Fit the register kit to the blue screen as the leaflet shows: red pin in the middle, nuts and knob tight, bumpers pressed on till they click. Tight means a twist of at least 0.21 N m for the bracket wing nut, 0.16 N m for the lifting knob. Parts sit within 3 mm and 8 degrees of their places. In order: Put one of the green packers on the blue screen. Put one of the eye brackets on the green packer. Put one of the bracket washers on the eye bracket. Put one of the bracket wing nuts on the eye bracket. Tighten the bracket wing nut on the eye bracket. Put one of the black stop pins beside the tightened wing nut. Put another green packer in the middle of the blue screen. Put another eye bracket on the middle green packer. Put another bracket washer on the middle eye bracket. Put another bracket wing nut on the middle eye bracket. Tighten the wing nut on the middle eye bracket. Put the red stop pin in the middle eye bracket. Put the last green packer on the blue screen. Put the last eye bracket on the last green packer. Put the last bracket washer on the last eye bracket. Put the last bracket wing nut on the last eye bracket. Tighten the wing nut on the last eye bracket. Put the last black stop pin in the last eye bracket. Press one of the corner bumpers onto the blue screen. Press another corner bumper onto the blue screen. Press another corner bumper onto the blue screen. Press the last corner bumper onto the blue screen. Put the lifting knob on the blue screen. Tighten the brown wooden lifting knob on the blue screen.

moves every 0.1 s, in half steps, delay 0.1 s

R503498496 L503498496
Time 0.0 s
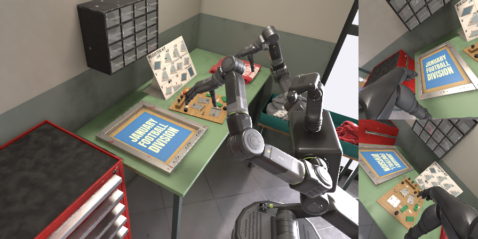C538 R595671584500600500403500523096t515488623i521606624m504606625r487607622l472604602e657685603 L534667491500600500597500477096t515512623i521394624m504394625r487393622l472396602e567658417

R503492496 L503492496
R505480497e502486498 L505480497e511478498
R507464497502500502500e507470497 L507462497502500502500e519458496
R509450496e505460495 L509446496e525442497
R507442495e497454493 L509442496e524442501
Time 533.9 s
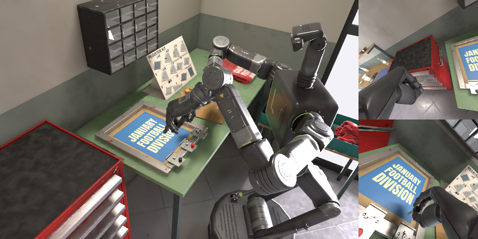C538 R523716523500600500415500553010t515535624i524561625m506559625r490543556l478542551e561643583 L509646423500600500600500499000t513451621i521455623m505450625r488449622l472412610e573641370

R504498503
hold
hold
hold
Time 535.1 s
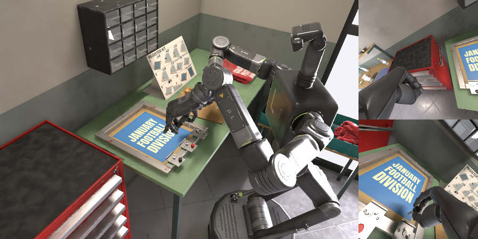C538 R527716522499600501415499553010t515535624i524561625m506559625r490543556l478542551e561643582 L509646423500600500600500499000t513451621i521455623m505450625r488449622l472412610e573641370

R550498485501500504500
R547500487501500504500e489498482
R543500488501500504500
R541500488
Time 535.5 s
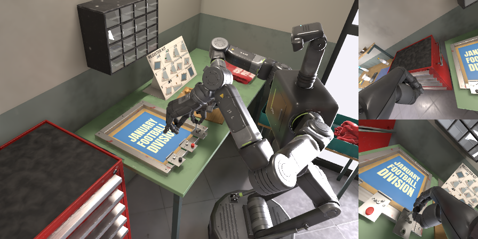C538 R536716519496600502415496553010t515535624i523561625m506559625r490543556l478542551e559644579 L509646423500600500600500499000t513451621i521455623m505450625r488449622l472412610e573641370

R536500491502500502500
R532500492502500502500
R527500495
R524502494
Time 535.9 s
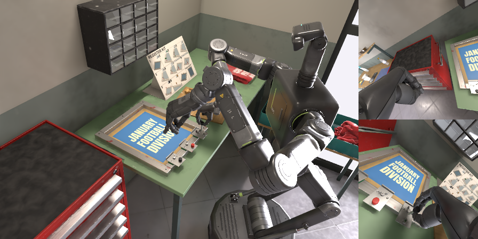C538 R543716517494600503416493553010t515535624i523561625m506559625r490543556l478542551e557644576 L509646423500600500600500499000t513451621i521455623m505450625r488449622l472412610e573641370

R515500497502500500500
R511502498
R506506499
R504510501
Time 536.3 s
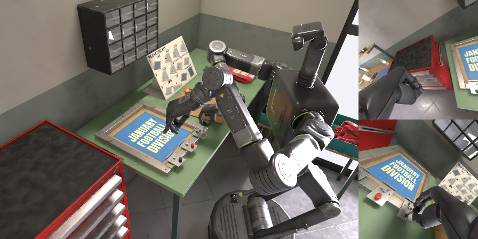C538 R546717516493600504415492553010t515535624i523561625m506559625r490543556l478542551e556645573 L509646423500600500600500499000t513451621i521455623m505450625r488449622l472412610e573641370

R502512502
R502510502
R502506502
hold
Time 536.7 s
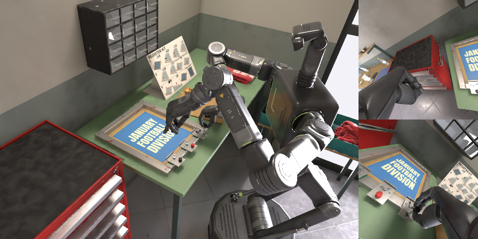C538 R546719516493600504416492553010t515535624i523561625m506559625r490543556l478542551e555647573 L509646423500600500600500499000t513451621i521455623m505450625r488449622l472412610e573641370

hold
hold
R502502500
R502504500e498500500
R502506500e497498493
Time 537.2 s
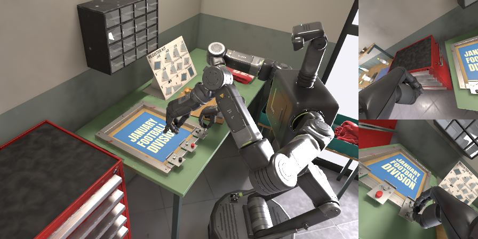C538 R546720516493600504416492553010t515535624i523561625m506559625r490543556l478542551e555647573 L509646423500600500600500499000t513451621i521455623m505450625r488449622l472412610e573641370

R502506502500500502500
hold
hold
hold
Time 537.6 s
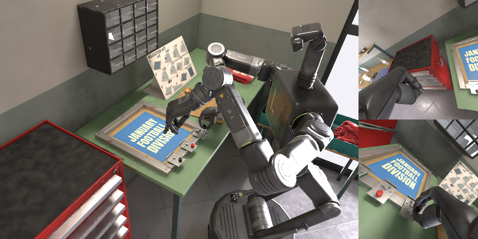C538 R546721516493600504416492553010t515535624i523561625m506559625r490543556l478542551e555648572 L509646423500600500600500499000t513451621i521455623m505450625r488449622l472412610e573641370

hold
R502508500
R502516500
R502522500
R502522500
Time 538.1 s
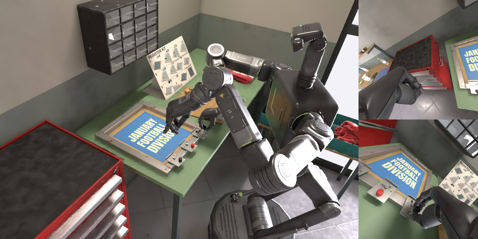C538 R546723516493600504416492553010t515535624i523561625m506559625r490543556l478542551e555649572 L509646423500600500600500499000t513451621i521455623m505450625r488449622l472412610e573641370

R502522500
R502522502
R502522502
R502522500
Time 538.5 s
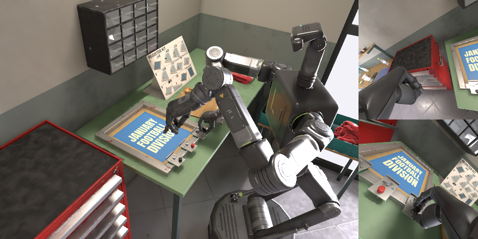C538 R546728516493600504416492553010t515535624i523561625m506559625r490543556l478542551e554652571 L509646423500600500600500499000t513451621i521455623m505450625r488449622l472412610e573641370

R502516500
R502510500
hold
hold
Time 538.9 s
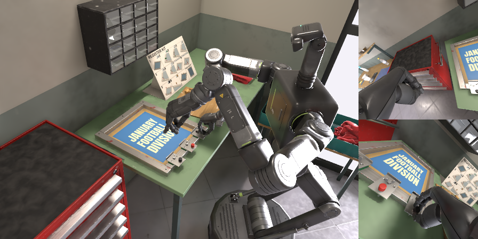C538 R546731516492600504416491553010t515535624i523561625m506559625r490543556l478542551e554655570 L509646423500600500600500499000t513451621i521455623m505450625r488449622l472412610e573641370

Rt500507498i500495499m500497499
Rt500502500i500498500m500499500
Rt500499500i500501500m500501500
Rt500499500i499502500m500502500
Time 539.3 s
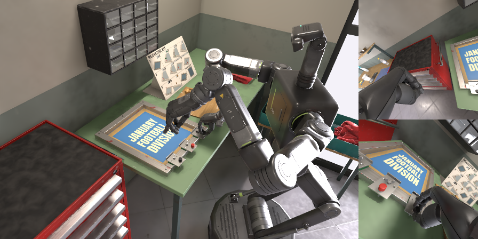C538 R546731516492600504416491553011t514534624i524561625m506560625r490543556l478542551e554655570 L509646423500600500600500499000t513451621i521455623m505450625r488449622l472412610e573641370

Rt500498500i499502500m500503500
Ri500502500
R502502502
Rm500503501
R502500502i500499500
R502496502i500498500m500503501
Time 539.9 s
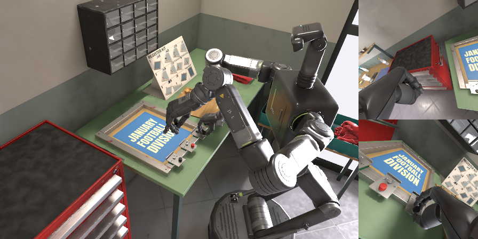C538 R546731516492600504416491553015t514532624i523565625m506561624r490543556l478542551e554655570 L509646423500600500600500499000t513451621i521455623m505450625r488449622l472412610e573641370

R502490502m500504501
R502484502
R502478502m500501501e501478504
R502466502m500499500
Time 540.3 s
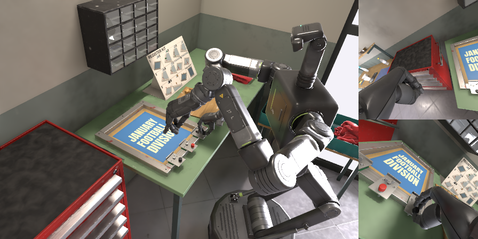C538 R546730516493600504416492553016t514532624i523563625m506564625r490543556l478542551e554654571 L508646423500600500600500499000t513451621i521455623m505450625r488449622l472412610e573641370

R502454500t500499500r500499501l500499501
R502464500t501498500r500497503
Ri500501500m501500500r500498506l501498505
Rl501499503
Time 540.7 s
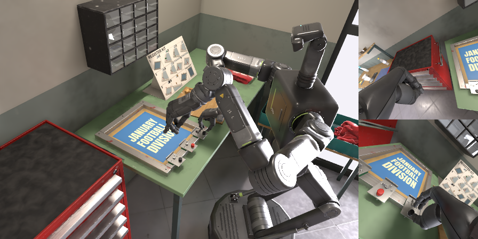C538 R546723516492600504416491553016t514532624i523563625m506563625r490541557l478541552e555649572 L509646423500600500600500499000t513451621i521455623m505450625r488449622l472412610e573641370

R502498502t500499500r500500503l500499503
Rr500500502l500499504
R490498508498496500500t500494500i500505500m500506500r500500502
R470498521498490500500t500493500i500507500m500507500l501500503
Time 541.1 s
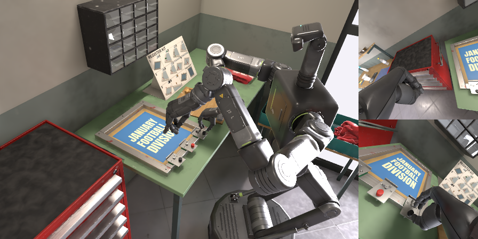C538 R546723516493600504416492553018t515530624i523564625m506563625r490540562l478539556e555649572 L509646423500600500600500499000t513451621i521455623m505450625r488449622l472412610e573641370

R452498550498480498500r500500502
R448498590498468498500m500503500r500500502l500500501e580468622
R463498627498460498500l500500501e623472652
R486498648498456498500t500499500e667490667
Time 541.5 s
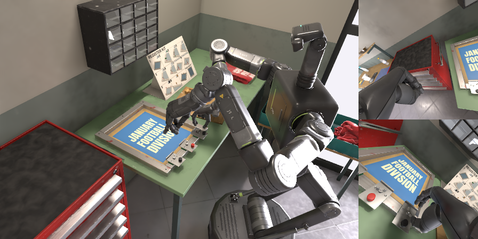C538 R538723524494600502410494542032t515524624i523570625m507570625r490540565l479539559e562645585 L508646423500600500600500499000t513451621i521455623m505450625r488449622l472412610e573641370

R514496649499460496500e696510654
R533498643500464498500
R546498631500466498500
R557500615498468498500
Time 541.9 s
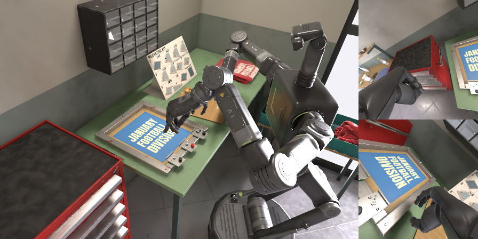C538 R538723552496600500402496517033t515523624i523571625m507571625r490540566l479539560e597646614 L509646423500600500600500499000t513451621i521455623m505450625r488449622l472412610e573641370

R565498606498470498500e717590524
R582498603500470498500e715572495
R601498607502468498500
R618500596503466496500
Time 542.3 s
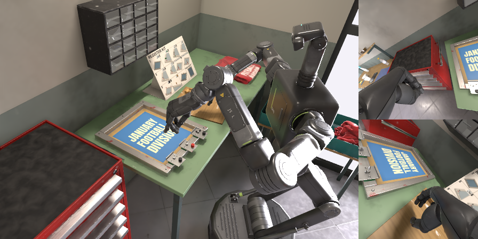C538 R550723573498600498400498496033t515523624i523571625m507571625r490540566l479539560e639661621 L509646423500600500600500499000t513451621i521455623m505450625r488449622l472412610e573641370

R626502577502466498500e669502435
R615512547502470498500e629492435 Le502496500
R596522521502476498500e597492443
R565532502501484496500
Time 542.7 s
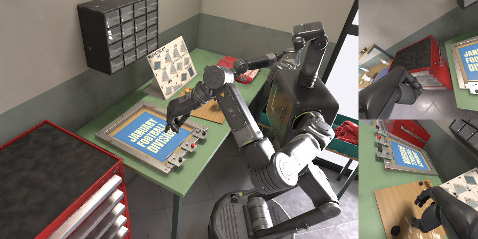C538 R573723589498600499403498476033t515523624i523571625m507571625r490540566l479539560e672663609 L509645423500600500600500499000t513451621i521455623m505450625r488449622l472412610e573640370

R538534493
R516526493500496498500
R505514497
hold
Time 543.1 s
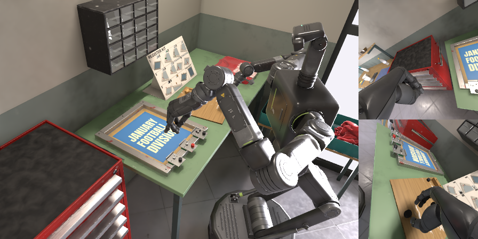C538 R583730589500600500405500469033t515523624i523571625m507571625r490540566l479539560e680662604 L509646423500600500600500499000t513451621i521455623m505450625r488449622l472412610e573641370

hold
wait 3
R496498497
R494498497
hold
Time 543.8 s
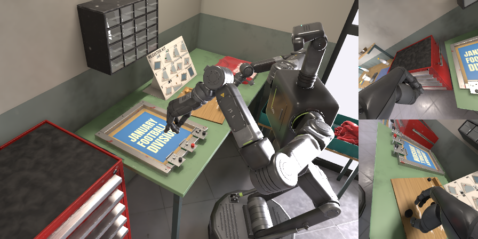C538 R583730589500600500405500468033t515523624i523571625m507571625r490540566l479539560e679662605 L509646423500600500600500499000t513451621i521455623m505450625r488449622l472412610e573641370

hold
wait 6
R500520498
R502538498e495510503
R503546496
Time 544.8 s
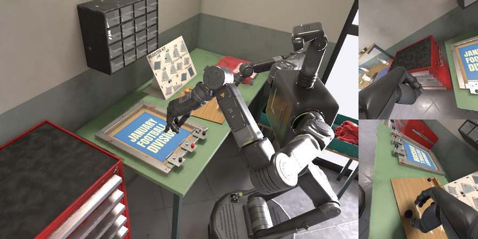C538 R582731589500600500405500468033t515523624i523571625m507571625r490540566l479539560e679662605 L509646423500600500600500499000t513451621i521455623m505450625r488449622l472412610e573641370

R500536498
R500526498
R498518500
R498512500
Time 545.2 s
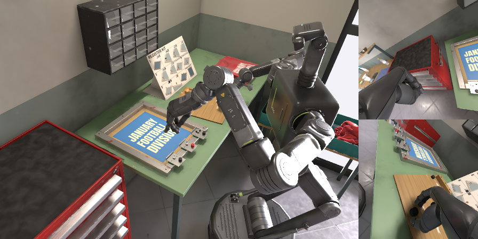C538 R583739588500600500405500468033t515523624i523571625m507571625r490540566l479539560e677663606 L509646423500600500600500499000t513451621i521455623m505450625r488449622l472412610e573641370

R498506500
hold
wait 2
Rt500503500i500497500m500497500
Rt500505500i500495500m500495500
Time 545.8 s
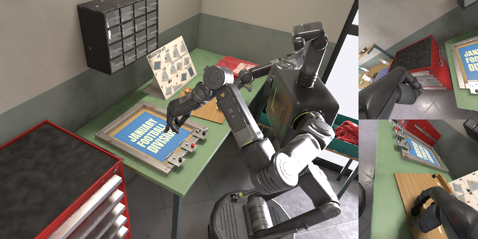C538 R583740588500600500405500468033t515523624i523571625m507571625r490540566l479539560e676664607 L509646423500600500600500499000t513451621i521455623m505450625r488449622l472412610e573640370

hold
Rt500505500i500495500m500495500
Rt500505500i500495500m500495500
Rt500505500i500495500m500495500
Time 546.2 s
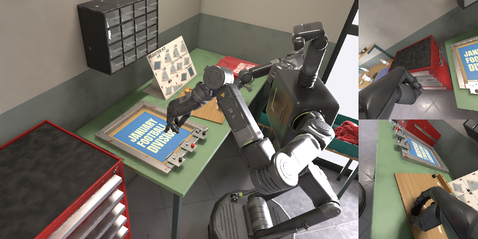C538 R583740589500600500405500468023t515527625i523565625m507565625r490540566l479539560e677664607 L509646423500600500600500499000t513451621i521455623m505450625r488449622l472412610e573640370

Rt500505500i500495500m500495500
Rt500501500i501500500m500495500
Rt500505499i500498499m500499499
Rt501510497i499496498m500498498r500500499l500500498
Rt501515496i499493498m499496497r500500497l501500497
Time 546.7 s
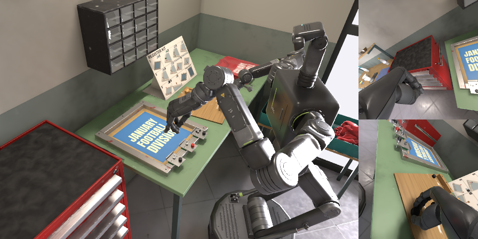C538 R583740588500600500405500468019t515528625i524562626m507561626r490540566l479539560e677664607 L509646423500600500600500499000t513451621i521455623m505450625r488449622l472412610e573640370

Rt501515496m499494498
Ri499493498r500500497l501501497
Rr500500497
Rl500500498
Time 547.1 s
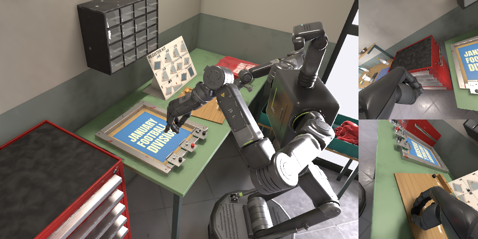C538 R583740589500600500405500468016t515530624i524561625m506560625r491540563l479539557e677664607 L509646423500600500600500499000t513451621i521455623m505450625r488449622l472412610e573640370

Rt502514496r500500497l500500498
hold
Rr499500497l500501498
R498490500
R494468499e507496495
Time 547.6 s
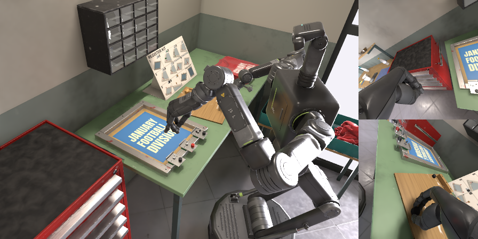C538 R583740589500600500405500468016t515530624i524561625m506560625r491540559l479540553e677664607 L509646423500600500600500499000t513451621i521455623m505450625r488449622l472412610e573640370

R478444488500502500500r500501499l500501498e498500502
R451432470e466506520
R425442447500504500500e426510545
R407468423500504498500r500502499e384512561 Le498504500
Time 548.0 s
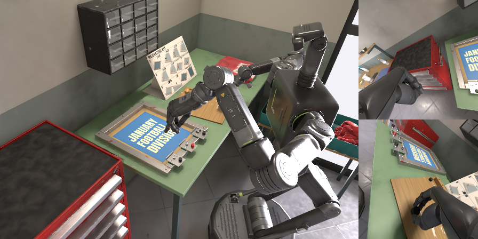C538 R579732586500600500405500469016t515530624i524561625m506560625r490541557l478541551e675664607 L509646423500600500600500499000t513451621i521455623m505450625r488449622l472412610e573641370

R402488406500506500500e351502563
R406494396e323468559
R418500388500506500500e300448543
R424500375e289454518
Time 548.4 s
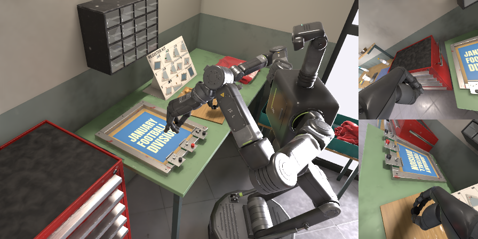C538 R562728571500600501404500472016t515530624i524562625m506560625r490542556l478541551e649663619 L509646423500600500600500499000t513451621i521455623m505450625r488449622l472412610e573641370

R437498376498506502500e300468492
R451498387500506502500e324482474
R467498406
R480498425500504500500
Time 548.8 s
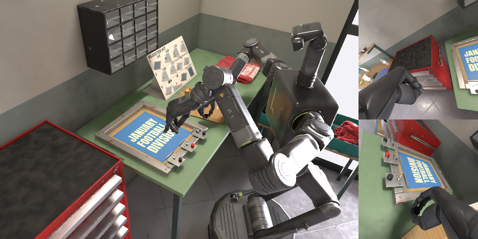C538 R549728548500600500403500475016t515530624i524561625m506560625r490542556l478541551e611656619 L509646423500600500600500499000t513451621i521455623m505450625r488449622l472412610e572641370

R490502445
R498508467
R503512484
hold
